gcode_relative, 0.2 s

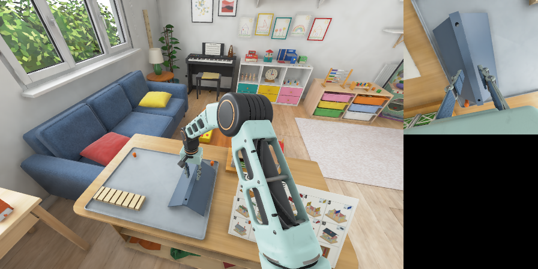R 500 314 113, -1 0 -100, 3 100 0, 42. Base. Camera 3 154 811, 75 17 -63, 22 -98 0

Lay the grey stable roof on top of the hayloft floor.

G91 G1 X-2.0 Y-0.5 Z-11.2
